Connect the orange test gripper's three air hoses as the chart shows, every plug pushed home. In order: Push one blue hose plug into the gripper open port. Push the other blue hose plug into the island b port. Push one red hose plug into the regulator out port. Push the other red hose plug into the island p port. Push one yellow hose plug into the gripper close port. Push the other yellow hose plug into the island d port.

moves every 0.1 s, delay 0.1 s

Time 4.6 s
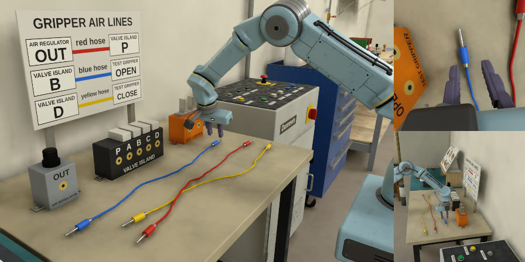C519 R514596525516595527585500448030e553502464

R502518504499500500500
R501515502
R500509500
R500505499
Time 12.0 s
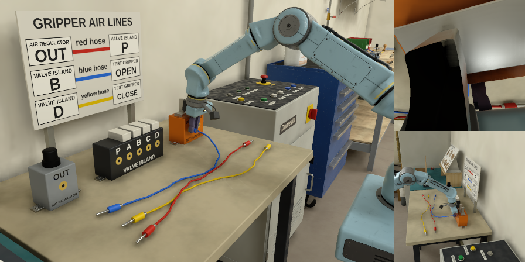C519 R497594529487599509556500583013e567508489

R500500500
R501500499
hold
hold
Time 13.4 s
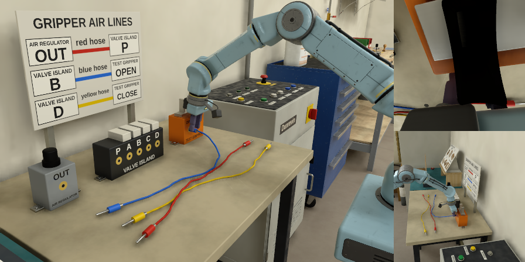C519 R498591526485598509550500586025e569503488

R488485456501485501500
R486489453500485502500
R483492451500485502500
R482494451500485501500e495494486
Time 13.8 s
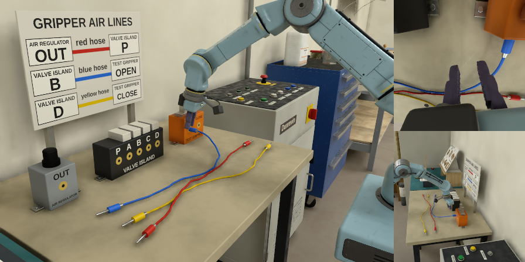C519 R493584508481598506530500595025e570495481

R482496450500485501500
R482497451500485502500
R481498450500485502500
R481499451500485502500
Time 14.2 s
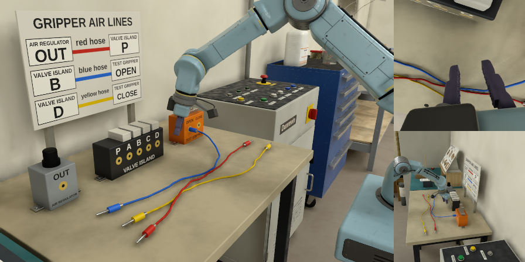C519 R486582486477597502508500600031e567493474

R481501452500485502500
R480502452500485502500
R480503452499485501500
R481504452499485501500
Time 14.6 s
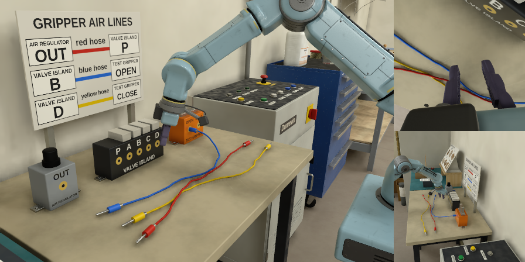C519 R478582465475597497485500599031e562494467

R480505453500485502500
R480506452500485502500
R480508453499486502500
R480510454499485502500
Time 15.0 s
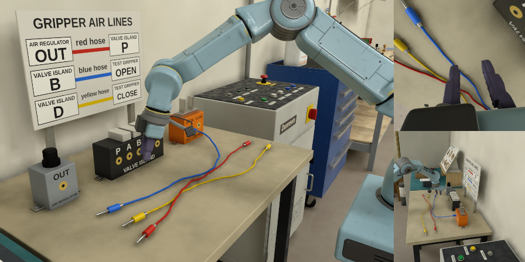C519 R469584444475596490463500593031e554499460

R482512458499485502500
R484514464499485501500
R489515474499487501500
R493515485499490501500
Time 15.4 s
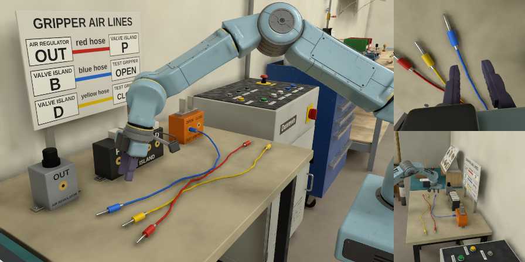C519 R462589426476596483443500582031e546508454

R498509494499494501500
hold
hold
hold
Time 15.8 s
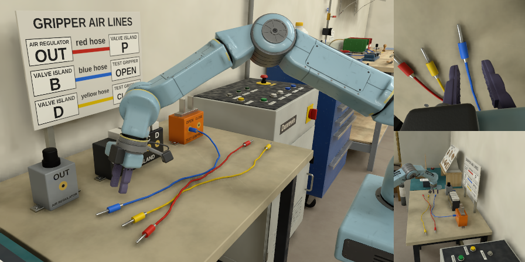C519 R460593422477595480435500576031e544512453

R497506497
R494513494e493513498
R493518493500499500500
R494520495
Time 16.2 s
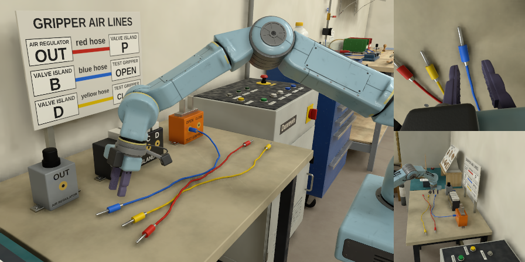C519 R459596420477595480435500576031e542515453

R496517496
R499515497
R500509500
R500505500
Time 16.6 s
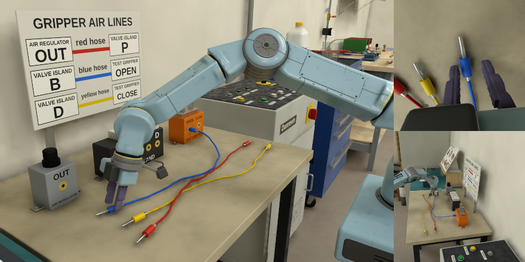C519 R457603419477595480434500575031e539521452

hold
R500501500
R500501500500499500469
hold
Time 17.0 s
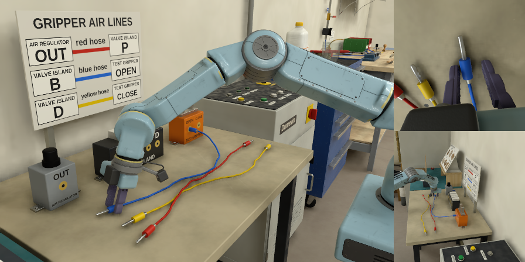C519 R457605419477595480434500575030e539521451

R500501500500500500500
hold
hold
hold
